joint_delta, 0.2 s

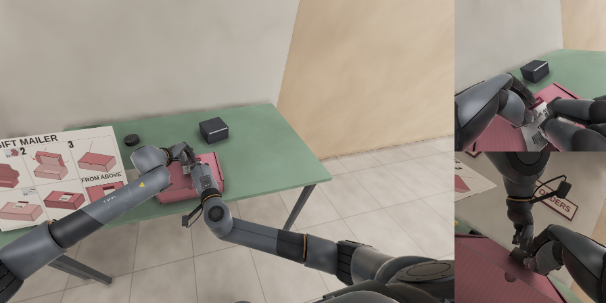R joints 15 29 -57 99 -67 -51 103, 565 0 103, 78 15 -61, 62 3 79, 0, tips 17 41 123, 24 53 124, 6 53 124, -14 43 56. L joints 42 42 -59 100 27 -42 69, 632 7 93, 9 -40 -91, -97 19 -17, 13, tips 18 -33 123, 25 -62 124, 6 -62 124, -13 -40 67. Torso joints 637. Base. Camera 129 -19 616, 70 -17 -70, -24 -97 0

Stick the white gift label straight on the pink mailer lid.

R501499500498501501500500t501509497i500495498m500495497r500500500 L495494496488496508498501t499500500i500501500m500501500r500500500 B500500500
